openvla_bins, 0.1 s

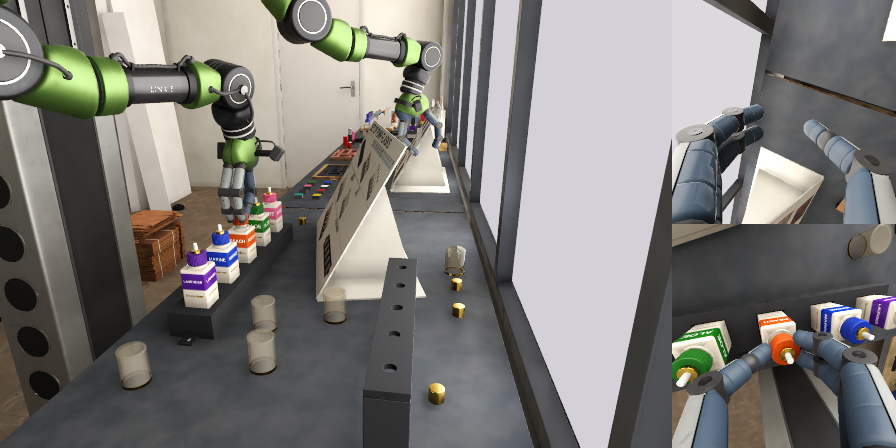R -180 -20 859, -3 100 8, -20 7 -98, 19, tips 0 -19 145, 12 17 146, -12 18 146. L 243 -212 1244, 36 91 23, -93 34 12, 40, tips 0 29 146, 12 -28 147, -12 -28 147. Base. Camera 377, -2 -95 -32

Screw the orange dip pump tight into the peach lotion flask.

128 128 128 128 130 129 9 128 128 128 128 128 128 128 128 128 128 128 128 128 128 128 81 128 128 128 128 128 128 128 128 128 128 128 128
